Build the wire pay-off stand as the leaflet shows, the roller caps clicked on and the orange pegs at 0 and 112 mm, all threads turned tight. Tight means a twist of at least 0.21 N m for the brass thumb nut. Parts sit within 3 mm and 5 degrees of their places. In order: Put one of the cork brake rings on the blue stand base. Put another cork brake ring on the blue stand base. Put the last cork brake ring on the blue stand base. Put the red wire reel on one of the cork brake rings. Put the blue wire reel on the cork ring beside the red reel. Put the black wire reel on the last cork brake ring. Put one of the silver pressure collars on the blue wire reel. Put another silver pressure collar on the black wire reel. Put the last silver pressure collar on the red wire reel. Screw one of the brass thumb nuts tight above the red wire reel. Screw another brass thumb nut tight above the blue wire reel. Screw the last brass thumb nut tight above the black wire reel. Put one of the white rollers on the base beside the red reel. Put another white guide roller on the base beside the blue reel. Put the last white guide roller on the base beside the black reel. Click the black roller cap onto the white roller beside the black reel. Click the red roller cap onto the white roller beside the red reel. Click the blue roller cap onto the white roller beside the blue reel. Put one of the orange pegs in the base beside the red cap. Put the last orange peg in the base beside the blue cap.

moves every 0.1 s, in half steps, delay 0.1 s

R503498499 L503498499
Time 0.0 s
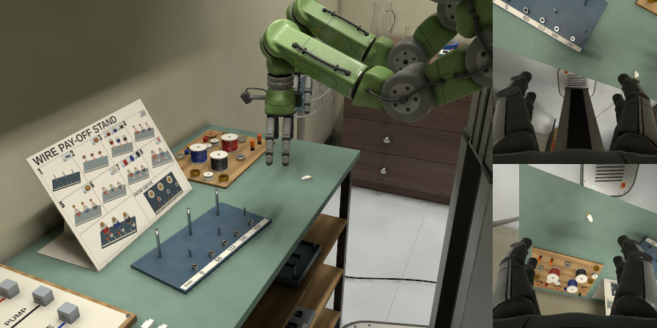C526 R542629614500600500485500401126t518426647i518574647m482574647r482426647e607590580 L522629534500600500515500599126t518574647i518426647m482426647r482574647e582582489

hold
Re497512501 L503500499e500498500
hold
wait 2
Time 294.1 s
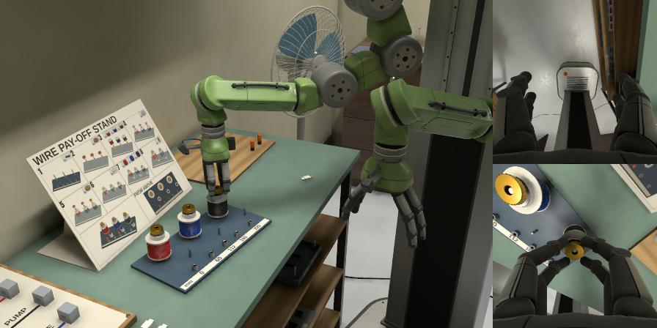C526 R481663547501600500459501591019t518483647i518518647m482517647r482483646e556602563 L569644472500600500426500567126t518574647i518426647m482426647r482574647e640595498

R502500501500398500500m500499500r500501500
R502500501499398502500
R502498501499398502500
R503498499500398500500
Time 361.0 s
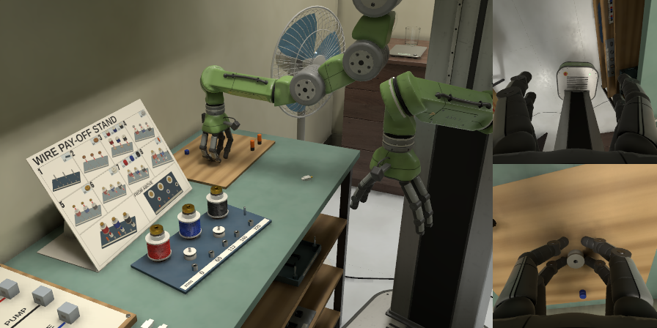C526 R477680630500600500442500419016t518484647i518517647m482523647r482480647e547612597 L576644483500600500426500567126t518574647i518426647m482426647r482574647e647596508

Rt500505500i500494500
Rt500505500i500494500
Rt500505500i500494500
Rt500505500i500494500
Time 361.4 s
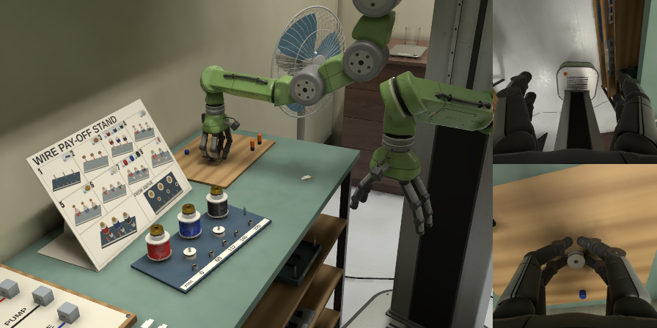C526 R477680630500600500442500419002t518491647i518509647m482523647r482480647e547612597 L576644483500600500426500567126t518574647i518426647m482426647r482574647e647596508

Rt500501500i500498500m500499500r500502500
Rt500503498i500493497m500492498r500508498
Rt500509495i500486492m500483495r500517494
Rt500515492i500478487m500475490r500524489
Rt500508496i500487493m500484495r500516494
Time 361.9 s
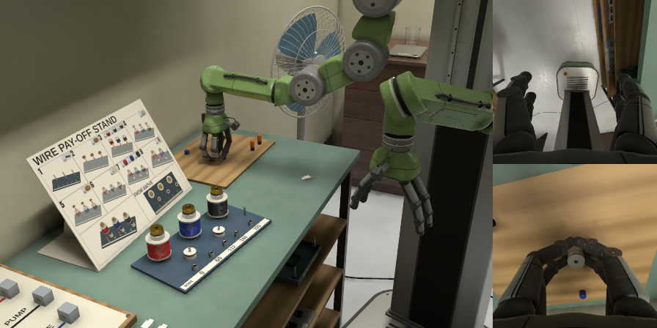C526 R477680630500600500442500419000t518494646i518505645m482522646r482482646e547612597 L576644483500600500426500567126t518574647i518426647m482426647r482574647e647596508

Rt500501500i500498499m500495499r500505499
Rt500499500i500499499m500496499r500504499
Ri500499499
hold
Rt500501499
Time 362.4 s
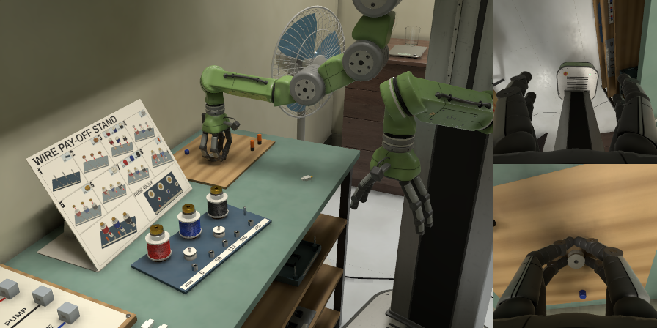C526 R477680630500600500442500419000t518492646i518506645m482523647r482481647e547612597 L576644483500600500426500567126t518574647i518426647m482426647r482574647e647596508

Rt500504498i500494497m500491497r500509497
Rt500510495i500486493m500482494r500518493
Rt500511495i500485492m500481493r500519492
Rt500503499i500495498m500492498r500508497
Rt500499500i500499500m500496499r500504499
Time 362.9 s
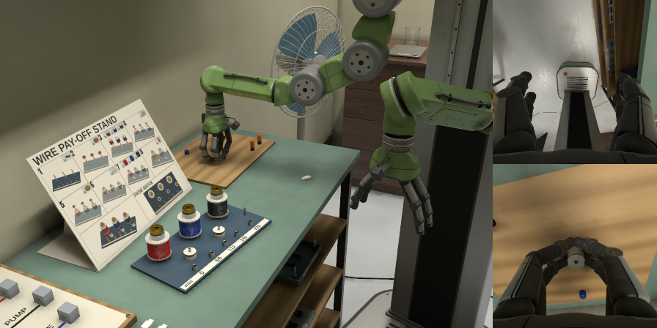C526 R477680630500600500442500419000t518494645i518505645m482522646r482482646e547612597 L576644483500600500426500567126t518574647i518426647m482426647r482574647e647596508

Ri500500499
Ri500499500
hold
Rt500507497i500491496m500487496r500513495
Rt500513493i500482490m500478491r500522490
Rt500512494i500484491m500479492r500521491
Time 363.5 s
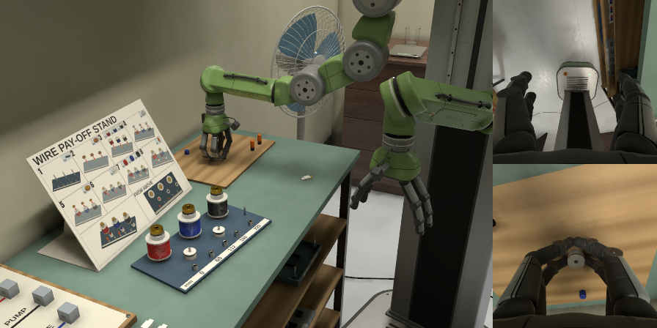C526 R477680630500600500442500419000t518493645i518505645m482522646r482482646e547612597 L576644483500600500426500567126t518574647i518426647m482426647r482574647e647596508

Rt500504498i500494497m500490497r500510497
Rt500499500i500501500m500496499r500504499
Rt500499500
hold
hold
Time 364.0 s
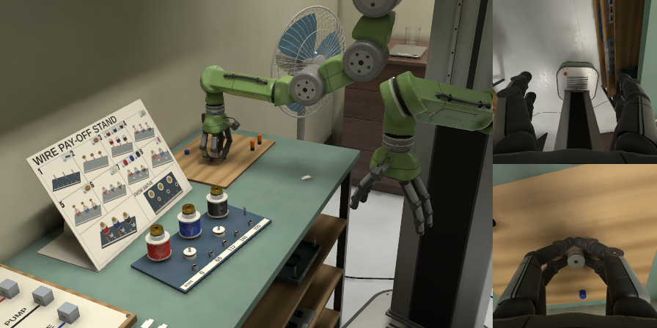C526 R477680630500600500442500419000t518492645i518507645m482522646r482481646e547612597 L576644483500600500426500567126t518574647i518426647m482426647r482574647e647596508

Rt500506497i500491496m500487496r500513495
Rt500512494i500482491m500478492r500522491
Rt500514493i500480489m500475490r500524489
Rt500507497i500490495m500484495r500515495
Rt500499500i500501500m500495499r500505499
Rt500498501i500502501m500496499r500504499
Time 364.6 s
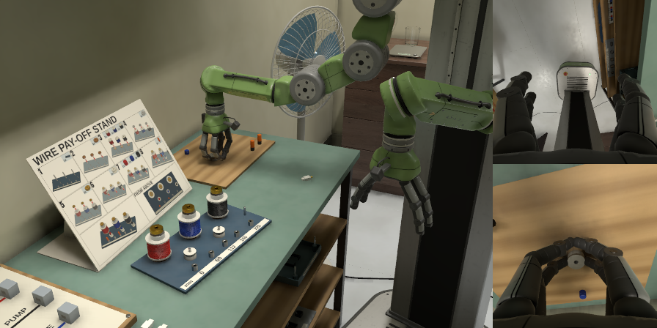C526 R477680630500600500442500419000t518493644i518505644m482522646r482482646e547612597 L576644483500600500426500567126t518574647i518426647m482426647r482574647e647596508

hold
hold
Rt500507497i500491496m500487496r500513495
Rt500513494i500482491m500478492r500522491
Rt500514493i500481489m500475490r500524489
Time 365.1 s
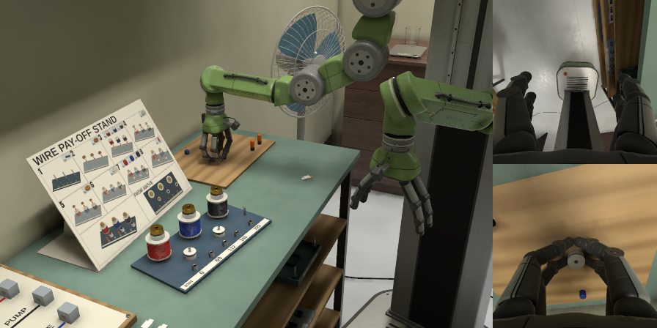C526 R477680630500600500442500419000t518493645i518505645m482522646r482482646e547612597 L576644483500600500426500567126t518574647i518426647m482426647r482574647e647596508

Rt500507497i500490495m500484495r500515495
Rt500499500i500501500m500495499r500505499
R504494495t500498500i500502501m500496499r500504499
R506488487r500504499
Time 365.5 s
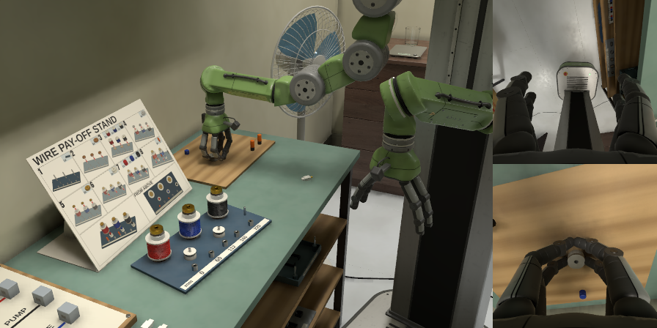C526 R477680630500600500442500419000t518492645i518506645m482523647r482481646e547612596 L576644483500600500426500567126t518574647i518426647m482426647r482574647e647596508

R514484465
R522482434t500506497i500491495m500486495r500513495
R528482410t500513494i500482490m500477491r500522490
R532480399t500514493i500481489m500475490r500524489
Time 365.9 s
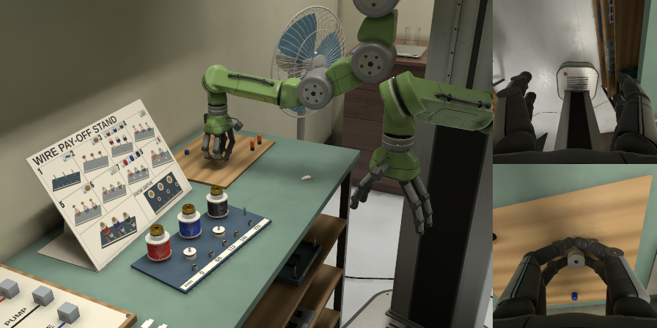C526 R481676617499600501442500419000t518493644i518505644m482522646r482482646e554613590 L576644483500600500426500567126t518574647i518426647m482426647r482574647e647596508

R534480393t500507498i500490496m500484495r500515495
R534480393t500499501i500501501m500495499r500505499
R534480393t500498501i500502501m500496499r500504499
R534480393e536500474
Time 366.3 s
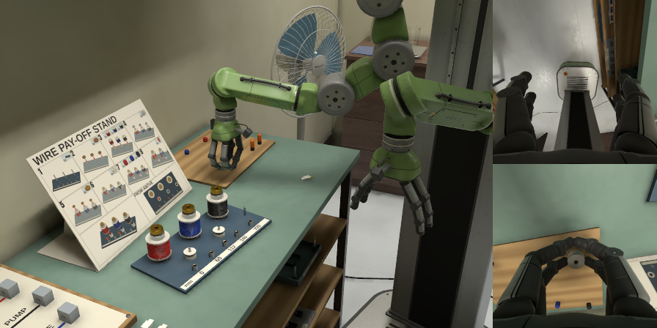C526 R487672597499600501442501419000t518493645i518506645m482522646r482481646e562614583 L576644483500600500426500567126t518574647i518426647m482426647r482574647e647596508

R534480393e533500477
R533480391t500506497i500491496m500487496r500513495e529498482
R532480393t500513494i500482491m500478492r500522491
R535482391t500514493i500480489m500475490r500524489
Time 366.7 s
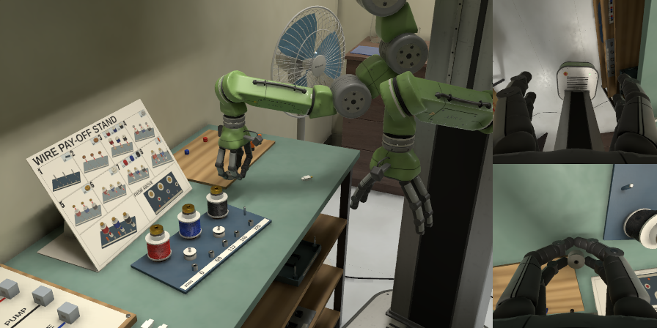C526 R494668574499600501442501419000t518493645i518505644m482522646r482482646e570614578 L576644483500600500426500567126t518574647i518426647m482426647r482574647e647596508

R534482393t500507497i500490495m500484495r500515495
R533482397t500499500i500501500m500495499r500505499
R528492410t500498500i500502501m500496499r500504499
R522510434r500504499
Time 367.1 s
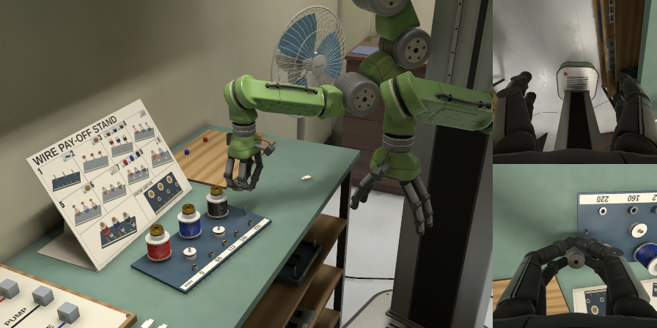C526 R500665552499600501442501419000t518493645i518506645m482522647r482482646e574612575 L576644483500600500426500567126t518574647i518426647m482426647r482574647e647596508

R514524458
R508530482t500506497i500491496m500486495r500513495
R504522495t500513494i500482490m500477491r500522490
R502510501t500514494i500481489m500475490r500524489
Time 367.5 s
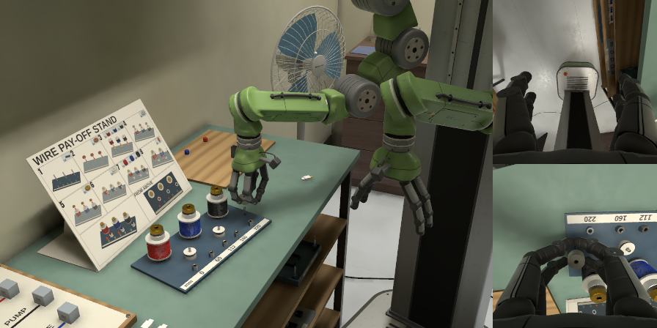C526 R503670544500600501442501419000t518493644i518505644m482522646r482482646e574613574 L576644483500600500426500567126t518574647i518426647m482426647r482574647e647596508

Rt500507497i500490495m500484495r500515494
Rt500499501i500501501m500495499r500505499
Rt500498501i500502501m500496499r500504499
Rr500504499
hold
Rt500506497i500492496m500487496r500513496
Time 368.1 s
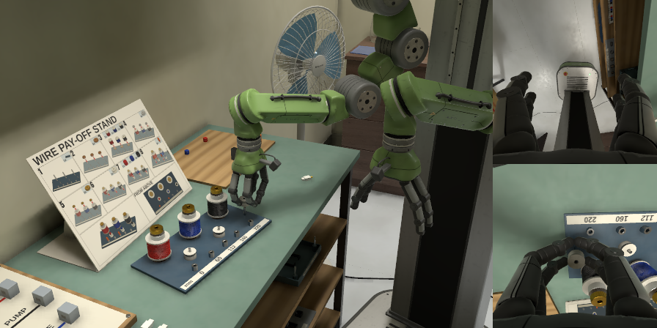C526 R503671544500600500442500419000t518492645i518506645m482522646r482481646e574613574 L576644483500600500426500567126t518574647i518426647m482426647r482574647e647596508

Rt500512494i500483491m500478492r500522491
Rt500514493i500481489m500475490r500524489
R502498501500502500500t500506497i500490495m500484495r500515494
Rt500499501i500501501m500495499r500505499
R502498501500500500500t500497501i500502501m500496499r500503499
Rr500504499
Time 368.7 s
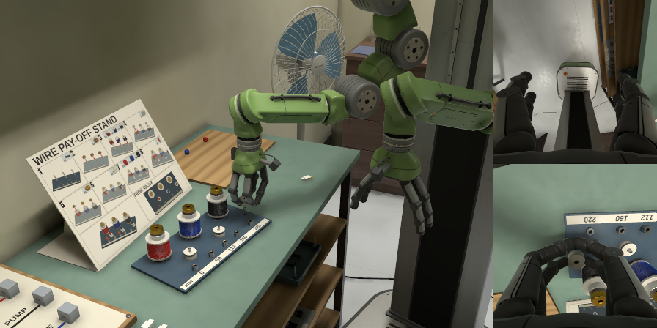C526 R503671544500600500441500419000t518493645i518506645m482522647r482482646e574613574 L576644483500600500426500567126t518574647i518426647m482426647r482574647e647596508

hold
Rt500505498i500494497m500489497r500511497
Rt500511495i500485492m500480493r500519492
Rt500515493i500480489m500475490r500525489
Rt500511495i500485492m500478492r500521491
Rt500503498i500495498m500489496r500511496
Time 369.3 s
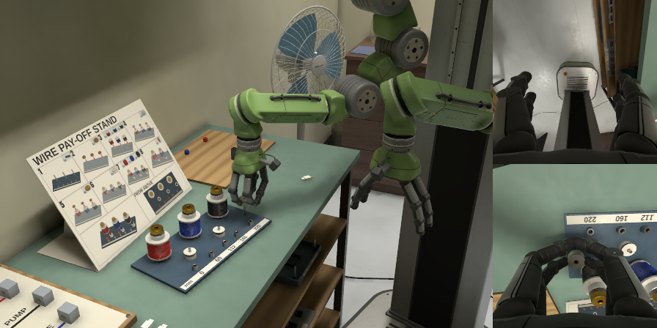C526 R503671544500600500441500419000t518494644i518505644m482522646r482482646e574613574 L576644483500600500426500567126t518574647i518426647m482426647r482574647e647596508

Rt500498500i500502501m500496499r500504499
Rt500498500i500502501r500504499
Rr500504499
Rt500503499i500496498m500490497r500509497
Rt500510496i500487493m500481493r500518493
Rt500514493i500481489m500475490r500525489
